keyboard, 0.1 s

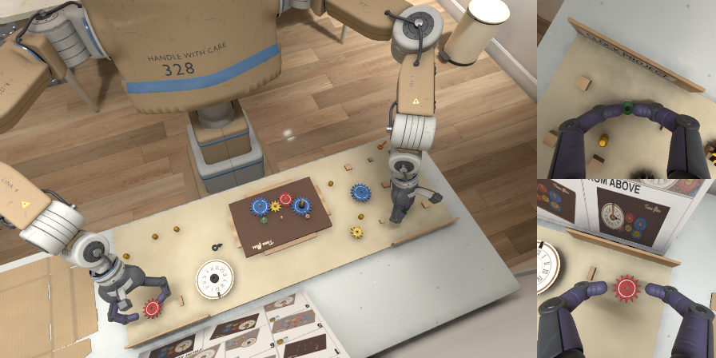R -295 779 44, 29 86 -41, -82 0 -58, 49, tips 0 -33 131, 0 33 131. L 362 804 291, 29 93 -24, -63 0 -78, 11, tips 0 15 130, 0 -12 130. Base. Camera 1651, -2 90 44, 100 2 0

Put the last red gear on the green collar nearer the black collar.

R> x1 L> a1 r11 s1 x11
